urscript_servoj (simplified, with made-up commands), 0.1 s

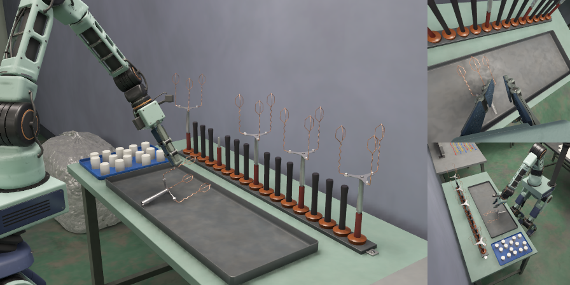R joints -31 30 -25 118 -33 31 58, 504 -52 146, 20 -45 -87, -38 -85 36, 28. Torso joints 302. Base. Camera -505 -1156 696, 70 64 -32, 67 -74 -2
servoj([-0.5481, 0.5283, -0.4404, 2.0563, -0.5788, 0.5436, 1.0135])
rq_move(203)
set_torso([0.302])
set_base([0.000, 0.000, 0.0000])

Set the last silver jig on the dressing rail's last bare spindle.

servoj([-0.4714, 0.5222, -0.2813, 1.9832, -0.4221, 0.7105, 0.8380])
